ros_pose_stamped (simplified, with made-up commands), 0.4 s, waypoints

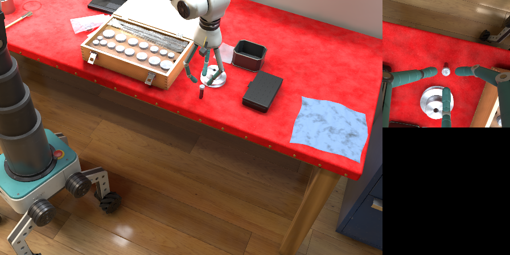R 438 -459 89, 0 0 -100, 0 100 0, 35, tips 0 -24 200, 21 12 200, -21 12 200. Base. Camera -362 -1044 988, 52 40 -76, 66 -75 6
pose: {position: {x: 0.4385, y: -0.4591, z: 0.0888}, orientation: {x: 0.000, y: -1.000, z: -0.002, w: 0.001}}
gripper: {position: 0.0352}
thumb: {thumb_x: 0.0000, thumb_y: -0.0242, thumb_z: 0.1997}
index: {index_x: 0.0206, index_y: 0.0122, index_z: 0.1995}
middle: {middle_x: -0.0206, middle_y: 0.0121, middle_z: 0.1995}
base: {forward: 0.0000, left: 0.0000, turn_left: 0.000}

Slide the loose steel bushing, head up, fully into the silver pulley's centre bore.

pose: {position: {x: 0.4386, y: -0.4595, z: 0.0573}, orientation: {x: 0.000, y: -1.000, z: 0.000, w: -0.001}}
gripper: {position: 0.0355}
thumb: {thumb_x: 0.0000, thumb_y: -0.0238, thumb_z: 0.1996}
index: {index_x: 0.0208, index_y: 0.0124, index_z: 0.1996}
middle: {middle_x: -0.0208, middle_y: 0.0124, middle_z: 0.1996}
